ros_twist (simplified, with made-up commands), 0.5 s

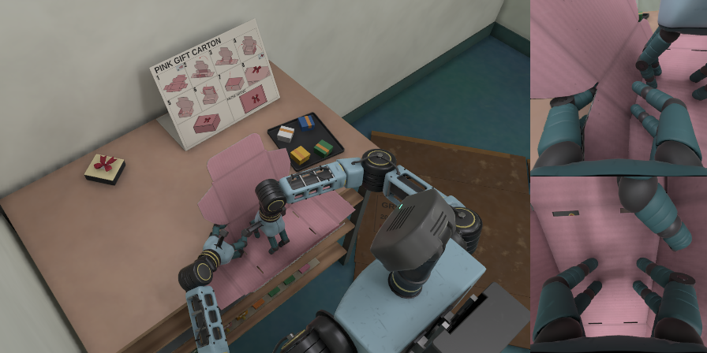R 445 20 817, 0 0 -100, 100 -2 0, 50, tips 19 -35 131, 19 31 130, -19 29 130, -19 -33 130. L 516 96 834, 39 -82 -41, -92 -36 -15, 32, tips 19 25 131, 19 -23 131, -19 -25 131, -19 25 130. Base. Camera -101 502 2072, 46 -39 -79, -63 -78 2

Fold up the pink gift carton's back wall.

right_twist: {linear: {x: 0.022, y: 0.000, z: 0.000}, angular: {x: 0.00, y: 0.00, z: 0.00}}
right_gripper: {position: 0.054}
right_thumb: {thumb_x: 0.000, thumb_y: 0.000, thumb_z: 0.000}
right_index: {index_x: 0.000, index_y: 0.000, index_z: 0.000}
right_middle: {middle_x: 0.000, middle_y: 0.000, middle_z: 0.000}
right_ring: {ring_x: 0.000, ring_y: 0.000, ring_z: 0.000}
left_twist: {linear: {x: 0.022, y: 0.000, z: -0.002}, angular: {x: 0.00, y: 0.00, z: 0.00}}
left_gripper: {position: 0.033}
left_thumb: {thumb_x: 0.000, thumb_y: 0.000, thumb_z: 0.000}
left_index: {index_x: 0.000, index_y: -0.006, index_z: 0.000}
left_middle: {middle_x: 0.000, middle_y: 0.000, middle_z: 0.000}
left_ring: {ring_x: 0.000, ring_y: 0.000, ring_z: 0.000}
cmd_vel: {linear: {x: 0.000, y: 0.000}, angular: {z: 0.000}}
